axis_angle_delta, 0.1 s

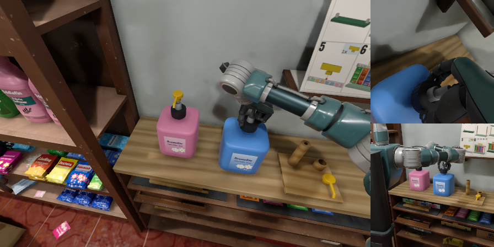R 583 -221 217, 1 1 -100, 29 -96 -1, 50, tips 12 13 124, 24 77 125, 6 79 125, -10 43 56, -22 41 51. Base. Camera 133 -3 651, 71 1 -71, 1 -100 0

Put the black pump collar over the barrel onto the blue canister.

position: 0.0 -0.1 -0.2; rotation: 0.00 0.00 -1.00 28.5; gripper: 3.5; thumb: 0.6 2.2 -0.3; index: -0.1 -0.9 -0.1; middle: 0.0 -1.0 -0.2; ring: 0.0 0.0 0.0; little: 0.1 -0.1 0.1
base: 0.0 0.0 0.0
